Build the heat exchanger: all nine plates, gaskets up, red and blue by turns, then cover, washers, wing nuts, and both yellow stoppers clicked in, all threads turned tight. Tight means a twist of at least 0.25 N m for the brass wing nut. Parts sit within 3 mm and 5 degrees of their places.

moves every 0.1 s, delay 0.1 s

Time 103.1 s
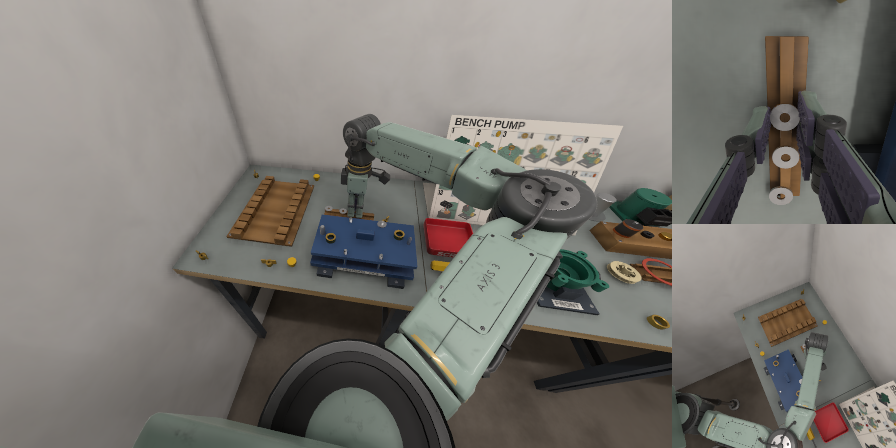C548 R514623378500600500483500401021e567557305

R502467494
R503457488
R504453477
R507456465500500501500
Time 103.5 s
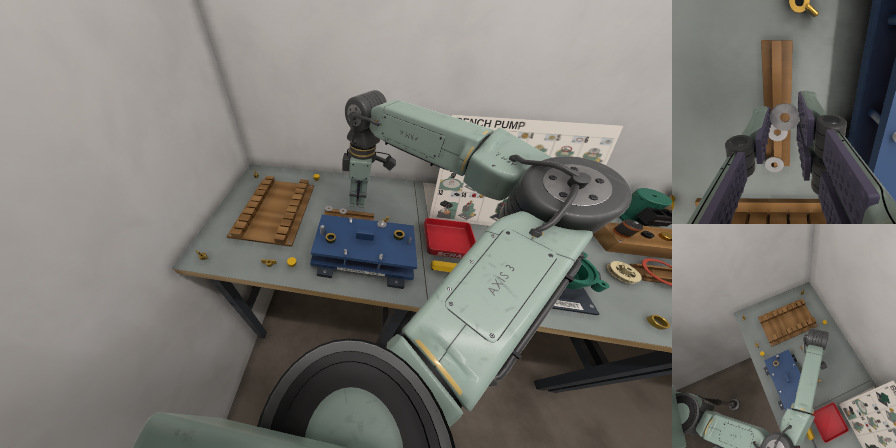C548 R515606373500600500483500401021e568548299

R510469453
R512481443e523490453
R512491440e523497452
R512496439e521500449
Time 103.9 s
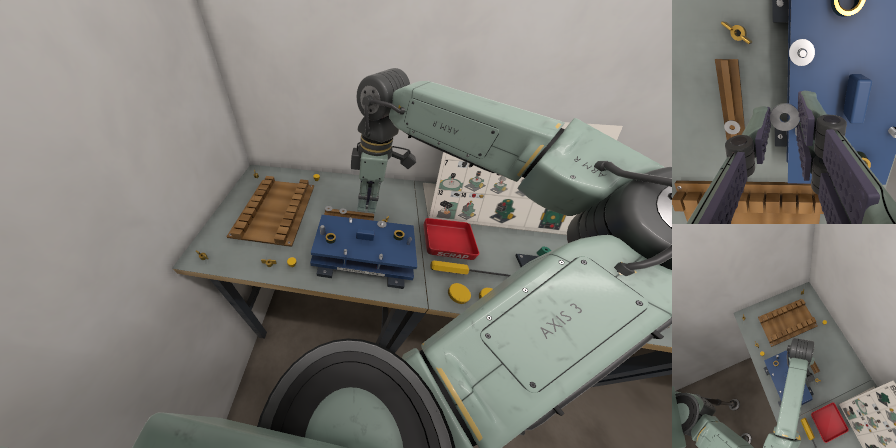C548 R519597353500600502484502401021e574543285

R512497441e517502449
R511497446e513504453
R508498461
R505500474
